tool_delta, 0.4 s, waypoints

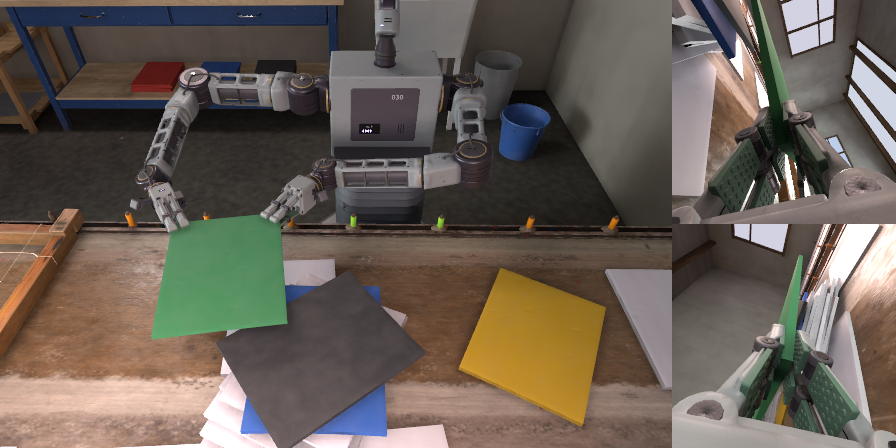R -403 817 842, 52 -5 -85, 1 100 -5, 10. L -171 817 871, -57 -4 -82, 0 -100 5, 10. Camera 1000, -1 69 72, 100 1 0

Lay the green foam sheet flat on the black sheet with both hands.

R502506648501486501495 L585497519502519502495
